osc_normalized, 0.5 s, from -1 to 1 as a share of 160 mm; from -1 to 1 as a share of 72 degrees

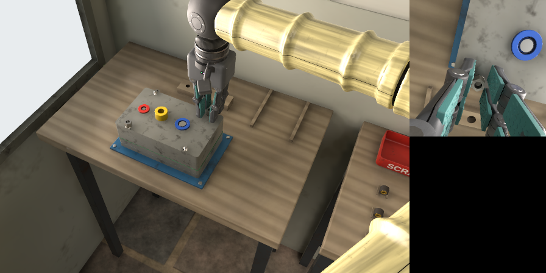R 681 -195 105, 0 0 -100, 28 96 0, 18. Camera 116 -295 707, 62 12 -77, 20 -98 0

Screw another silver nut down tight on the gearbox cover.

[0.003, -0.002, -0.001, 0.000, 0.000, 0.430, 1.00]
